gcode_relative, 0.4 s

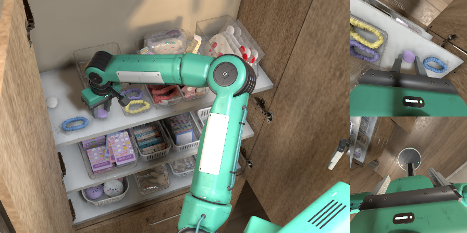R 327 -34 256, 0 0 -100, 0 -100 0, 110. L 395 681 21, 4 9 -100, -89 46 0, 34. Camera -344 229 1090, 60 17 -78, 37 -92 9

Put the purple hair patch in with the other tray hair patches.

T1 G91 G1 X-0.9 Y-0.3 Z0.2
T2 G91 G1 X15.7 Y-14.2 Z70.9 A-0.2 B0.0 C-2.6 S29.1
